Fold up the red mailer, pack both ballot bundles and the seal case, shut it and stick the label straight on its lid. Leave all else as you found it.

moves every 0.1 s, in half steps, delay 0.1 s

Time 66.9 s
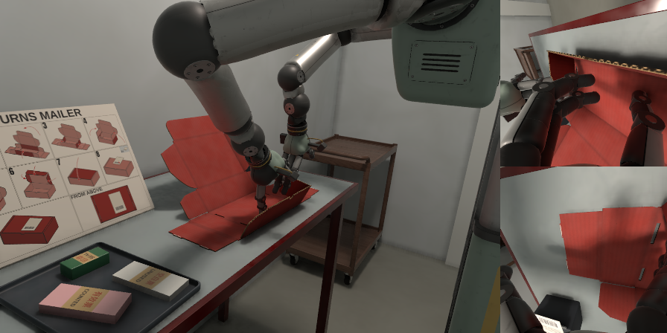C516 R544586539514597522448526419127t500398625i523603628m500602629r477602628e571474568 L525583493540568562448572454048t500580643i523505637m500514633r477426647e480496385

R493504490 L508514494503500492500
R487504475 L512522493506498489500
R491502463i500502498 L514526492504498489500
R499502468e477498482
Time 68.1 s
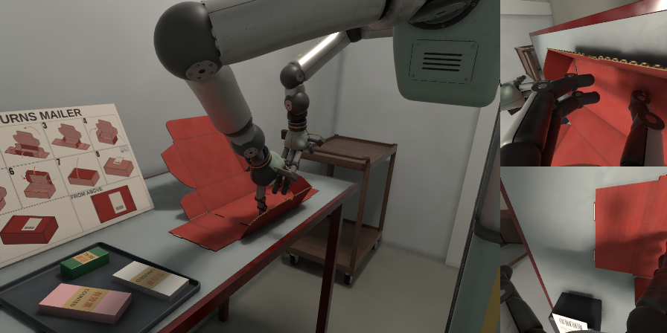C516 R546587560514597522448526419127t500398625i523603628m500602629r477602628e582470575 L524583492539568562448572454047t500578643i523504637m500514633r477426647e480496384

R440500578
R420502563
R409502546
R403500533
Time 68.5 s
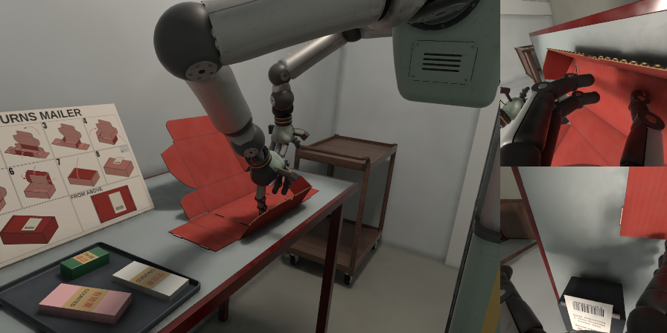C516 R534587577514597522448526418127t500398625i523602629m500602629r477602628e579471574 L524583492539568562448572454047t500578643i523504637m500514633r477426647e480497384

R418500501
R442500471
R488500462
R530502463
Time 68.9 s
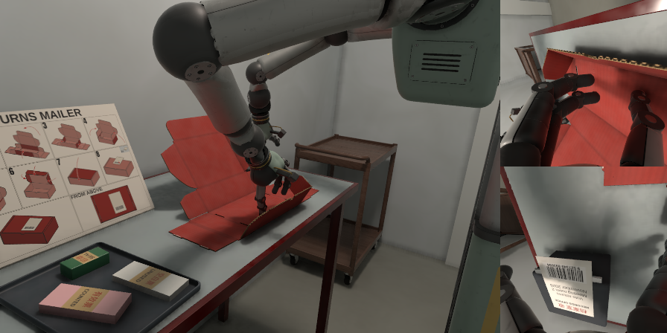C516 R516587578514597522448526419127t500398625i523602629m500602629r477602628e566475564 L524583492539567562448572454047t500578643i523504637m500514633r477426647e480497384

R555502461502500504500
R562502452502500506500
R557502441506500508500e532488523
R545502433507500512500i500500499
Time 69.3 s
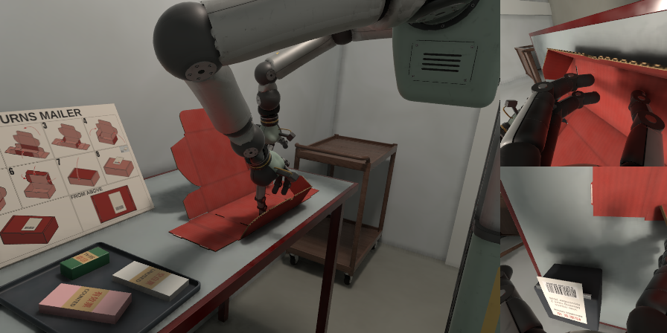C516 R526586569512597523447526419127t500398625i523602629m500602629r477602628e573473570 L524583492539568562448572454047t500578643i523504637m500514633r477426647e480497384

R533500425509498516500
R521502421512498519500
R502500419513498520500i500503498
R485500424511500519500i500504497
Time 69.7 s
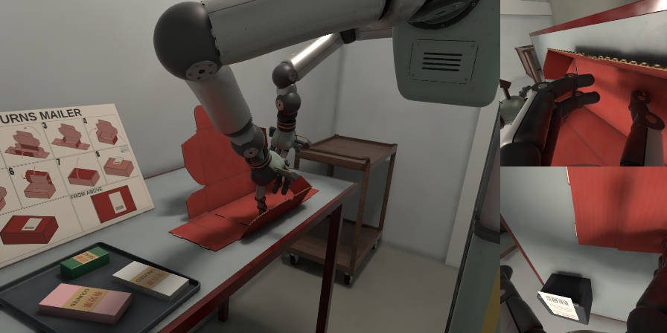C516 R533586554501595530444526421127t500398625i523599631m500602629r477602628e575473571 L524583492539567562448572454047t500578643i523504637m500514633r477426647e480496384

R467502444506500513500
R463498470504498505500r500505496e465502474
R484480487e481484486
R514458492500500500500e501464506
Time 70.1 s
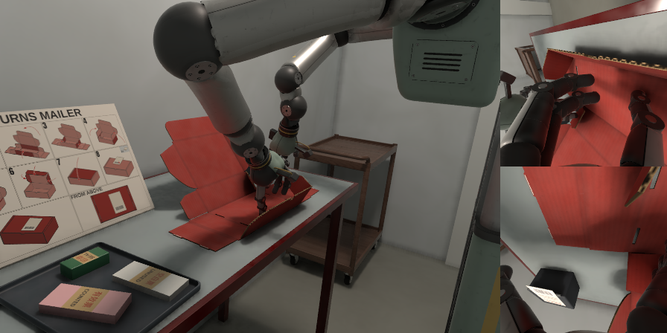C516 R527586542491593536442524422127t500398625i523602629m500602629r477601629e567475565 L524583492539567563448573454047t500578643i523504637m500514633r477426647e480496384

R536436493497500499500r500502498e508434509
R547424497497500497500e511412506
R553434516497502493500r500499500e532414519
R560454539494502487500r500499501e555440533
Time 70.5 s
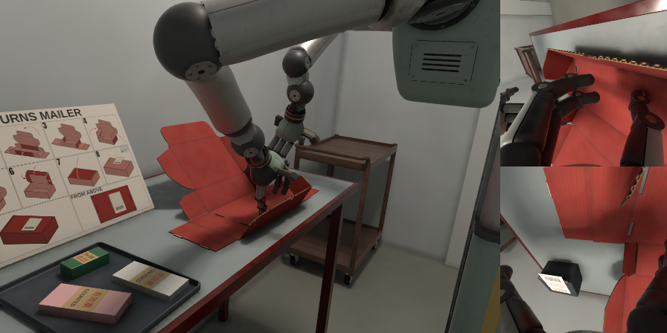C516 R533573540492593535443524422127t500398625i523602629m500602629r477604628e568462566 L524583492539567562448572454047t500578643i523504637m500514633r477426647e480496384

R562476563492500486500e578468545
R561492576494500485500
R559508581498502481500
R552518580504502479500
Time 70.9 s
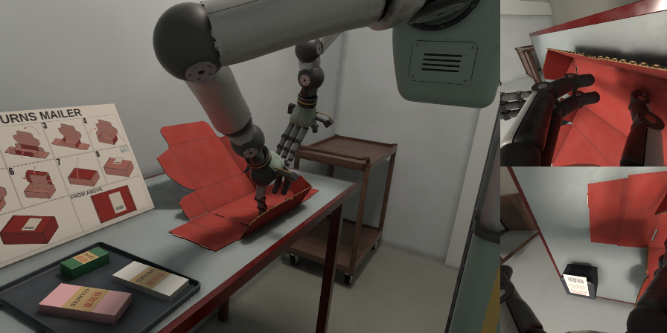C516 R546566552501595531445526421127t500398625i523602629m500602629r477603628e583454575 L524583492539567562448572454047t500578643i523504637m500514633r477426647e480497384

R550526581509502475500
R548532577510502474500
R544546572510502478500
R540556563509502485500
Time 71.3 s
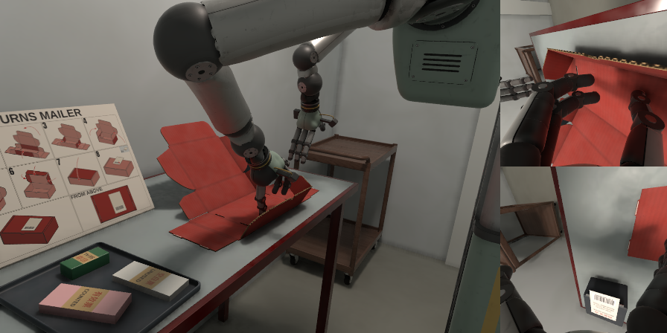C516 R557571570518592535450539423127t500398625i523602629m500602629r477603628e588457577 L524583492539567562448572454047t500578643i523504637m500514633r477426647e480497384

R530556544505500491500
R517544525
R507526510
R502510504
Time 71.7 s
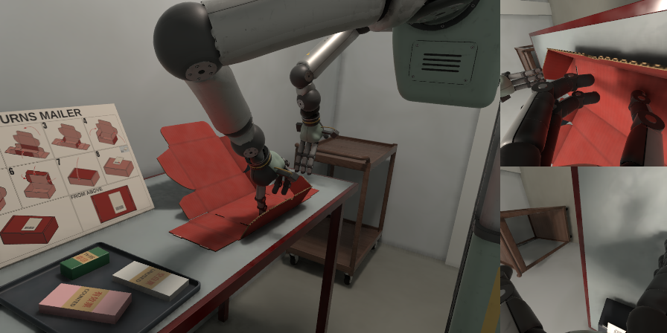C516 R564582580525589538452545425127t500398625i523602629m500602629r477603628e588464578 L524583492539568562448572454047t500578643i523504637m500514633r477426647e480497384

hold
hold
L516498482508510494500
L519474468513520501500
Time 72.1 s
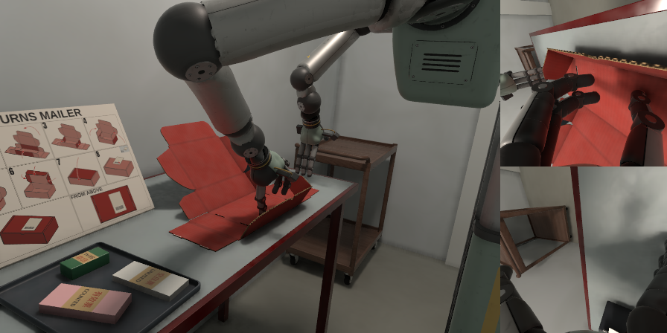C516 R564583581525589538452546425127t500398625i523602629m500602629r477603628e588465578 L525583492540568562448572455046t500578643i523504637m500514633r477426647e480497384

L517456469520516511500
L525458467519512520500
L532476469518510527500e508488462
L529498472513510529500
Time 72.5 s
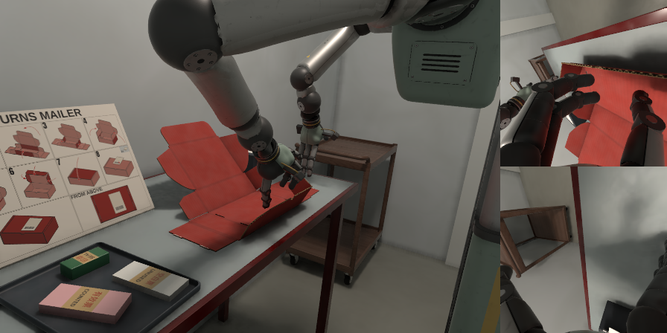C516 R564583581524589538452545425127t500398625i523602629m500602629r477603628e589465578 L530575485540565565434570471049t500581642i523504637m500514633r477426647e481493375

L523518483507508525500
L517532493502506521500
L506538499500502511500
L495536504500500504500
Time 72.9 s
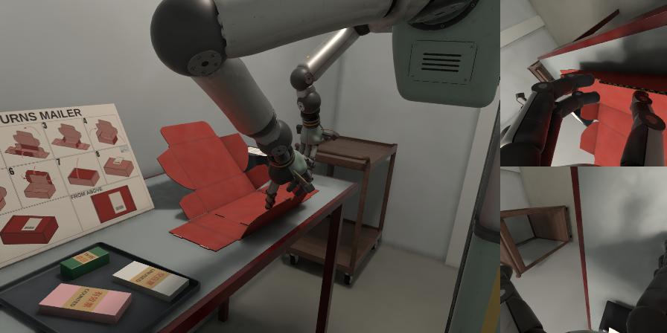C516 R564583581525589538452545425127t500398625i523602629m500602629r477603628e588465578 L534580482532568566422558478049t500581642i523504637m500514633r477426647e482494373

L492534506
L490530507
L492530506499500498500
L493528505498500496500
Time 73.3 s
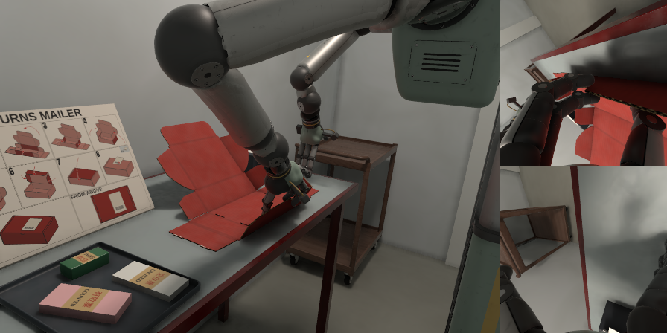C516 R564583581524589538452545425127t500398625i523602629m500602629r477603628e588465578 L531586484531568566421558478049t500581642i523504637m500514633r477426647e483498375

R502502499 L496526502
L496524502498500496500
hold
hold
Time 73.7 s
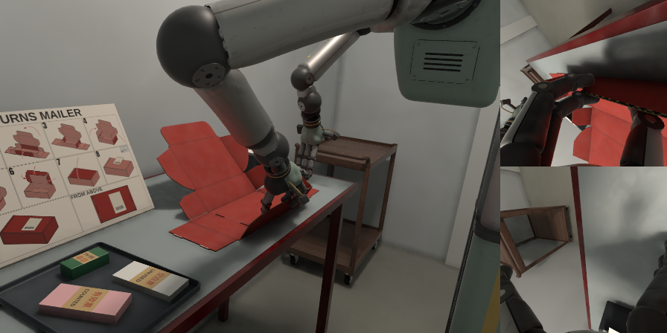C516 R564583581524589538452545425127t500398625i523602629m500602629r477603628e588465578 L531587484529571565420555475046t500578644i523504637m500514633r477426647e482498377

Li500505495
hold
Li500505495
Li500503496
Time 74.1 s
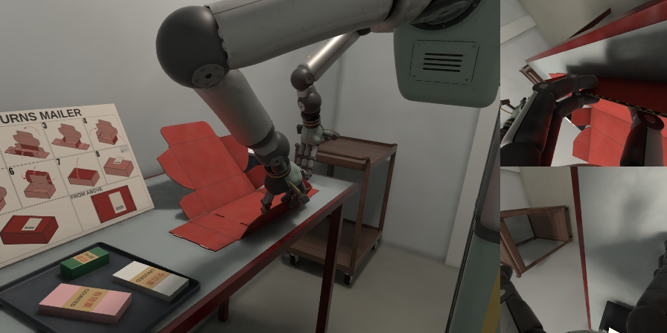C516 R564583581524589538452545425127t500398625i523602629m500602629r477603628e588465578 L531587484528571565420555475046t500577644i523508633m500514633r477426647e482498377

hold
hold
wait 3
R506524489500504500500 L492516506498496479500
R513544479500506500500 L485512511492490466500e496498515
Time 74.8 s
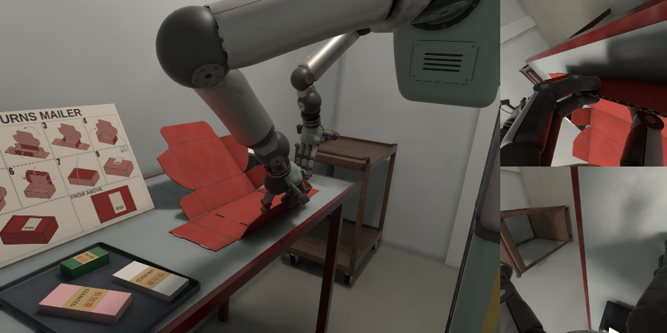C516 R564583580524589538452545425127t500398625i523602629m500602629r477603628e588465578 L531587484529571564421555474046t500577644i523510630m500514633r477426647e482498377

R514540483500504500500 L481512512490490461500i500501500
R509524492500504500500e499522498 L483512512490490461500i500501499
R504514494e503514501 L484514513492488460500
Re503506501 L488514512492488462500i500501499
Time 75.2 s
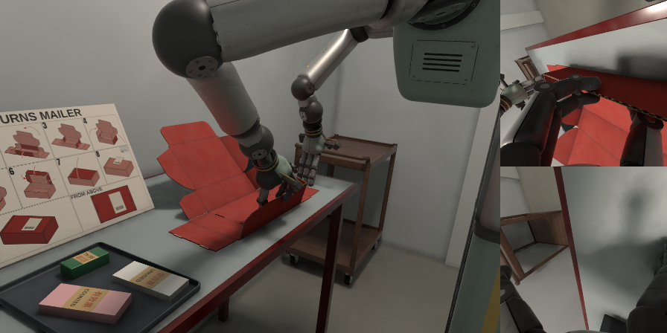C516 R566590577526589537449545427127t500398625i523602629m500602629r477603628e587471577 L526585487537570560437567460045t500576644i523511630m500514633r477426647e480496380

R502504499i500501500 L494516507497492473500i500501499
hold
hold
Ri500499500
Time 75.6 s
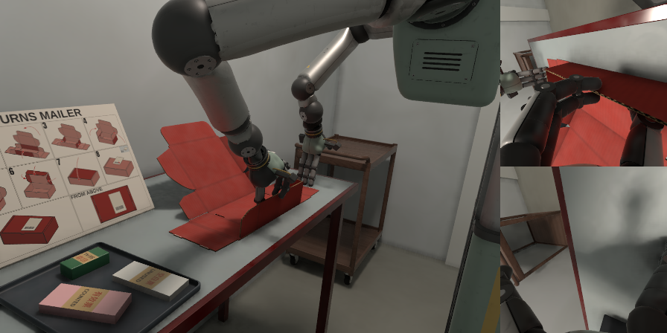C516 R566590577526589537449545427127t500398625i523603629m500602629r477603629e587471578 L524584488541569559447571454045t500577644i523512629m500514633r477426647e480495382

R499502498i500500499
R493504490i500500499
R488504481
R485502476
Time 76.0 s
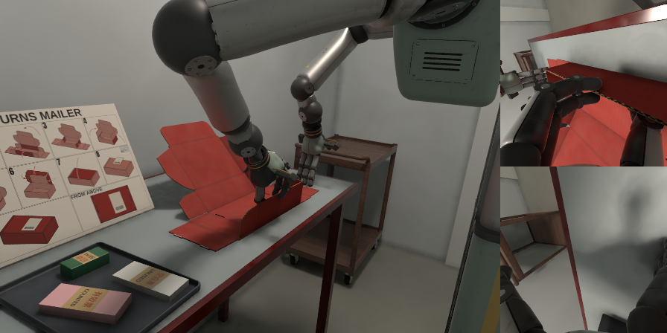C516 R565590576526589537449545427127t500398625i523601629m500602629r477602629e587471577 L524584488541569559447571454045t500577644i523512629m500514633r477426647e480495382

R485502476m500500499
R489502485
Ri500505495r500501498
Ri500508494m500504497r500503497
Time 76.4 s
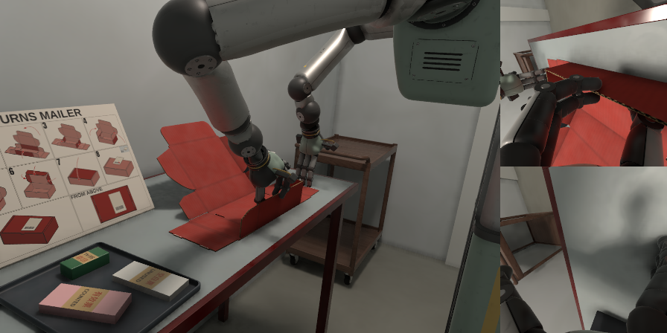C516 R563590572526589537449545427127t500398625i523596633m500599631r477599631e583472576 L524584488541569559447571454045t500577644i523512629m500514633r477426647e480495382

R498506494i500509493m500505496r500504496
R498504494i500510492
R494500492i500511491m500505496r500505496
R493494488i500512490m500506495
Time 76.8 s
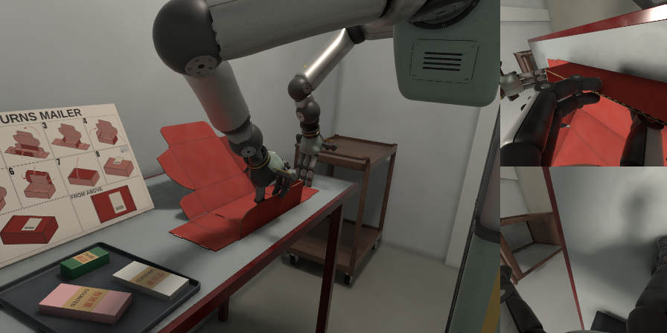C516 R564590573526589537449545427127t500398625i523597633m500600630r477600630e584472576 L524584488541569559447571454046t500577644i523512629m500514633r477426647e480495382

R492490486i500512489r500505495
R490486487i500513487m500506494r500505495
R490482487i500514486m500507494r500506495
R489478485i500516485m500508493r500507494
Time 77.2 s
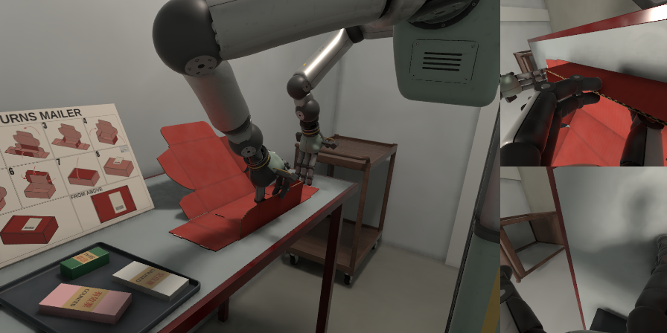C516 R563587572527588538450547427127t500398625i523597633m500599631r477600630e582471575 L524584488541569559447571454046t500577644i523512629m500514633r477426647e480495382

R488478483i500516484m500508493r500507494
R487478480i500515484
R488486481i500514485m500508493r500507494
Ri500514485m500508493
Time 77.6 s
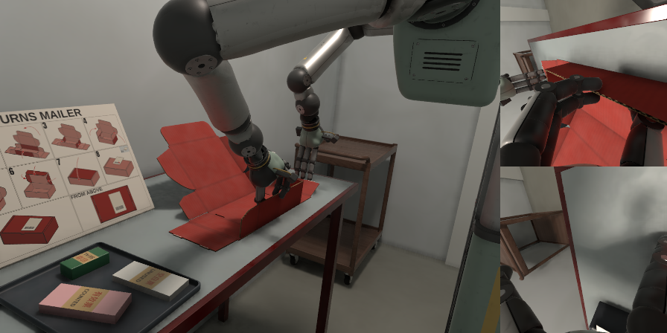C516 R563582572527588539450547428127t500398625i523598634m500601630r477601629e583468576 L524584489541569559447571454046t500578644i523512629m500514633r477426647e480495382

Ri500514484m500508492r500507493
Ri500519478
Ri500519476
R489498485495498504500i500519475m500509491r500507493
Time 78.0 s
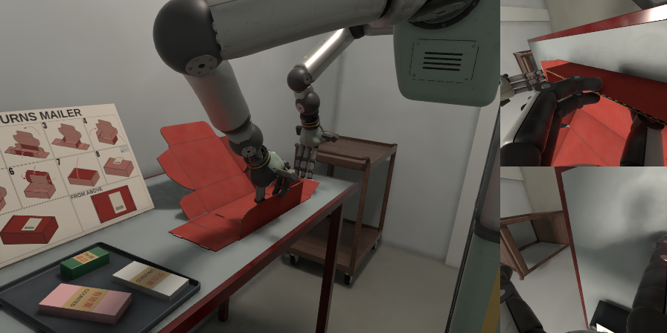C516 R563582572527588539450547428127t500398625i523598633m500601629r477601629e583468576 L524584489541569559447571454046t500578644i523512629m500514633r477426647e480495382

R488492483492500506500i500515481
R487492480491500508500i500513482
R483496475492500508500i500512483r500508493
R478500470492500506500i500511484m500509491
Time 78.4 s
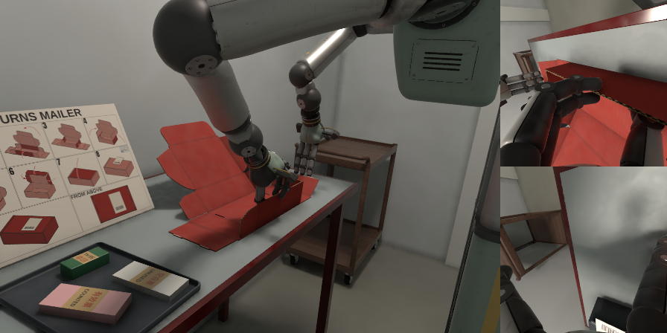C516 R562580571524590536449543426127t500398625i523598633m500601629r477601629e586466577 L524584489541569559447571454046t500578644i523512629m500514633r477426647e480495382

R477504466490500507500i500511484r500508492
R476512465490500507500i500515479 Li500498502
R475518463492500506500i500511484m500509491 Li500496503
R474522459494500502500i500514480r500508492 Li500495504
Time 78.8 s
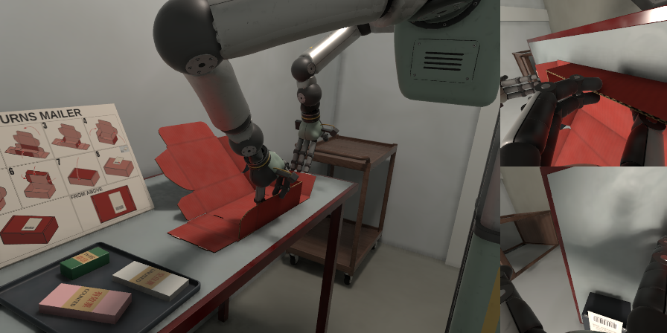C516 R559578566518594528447533422127t500398625i523599632m500602629r477602628e589465579 L524584488541570559447571453049t500581642i523512629m500514633r477426647e480495382

R480526469499502498500i500510484e460514482
R504522505499502498500i500509485e495504498 Li500498502
R530514539496502500500i500507486m500503496r500502497e544502516 Li500501499
R539504551487502506500i500507486m500502497r500501498e592506526
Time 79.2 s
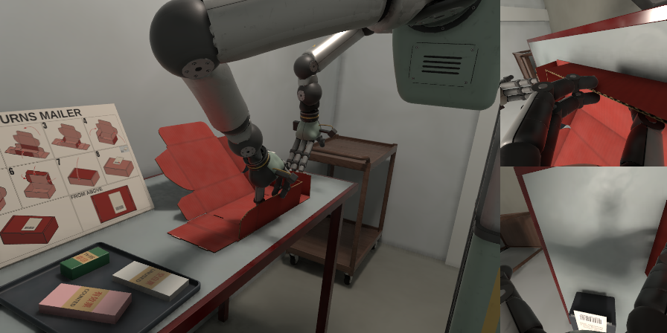C516 R556580562512597519445522419127t500398625i523607625m500606626r477606626e593465580 L524584488541569559447571454047t500579643i523507632m500514633r477426647e480495382

R532494539480500513500i500504490m500500499r500500499e615512525
R518484523482500514500i500500497m500499500r500500499e602510515
R510486513487502510500i500494506r500501500e573506508
R502494506492500506500i500492507m500502498r500502498
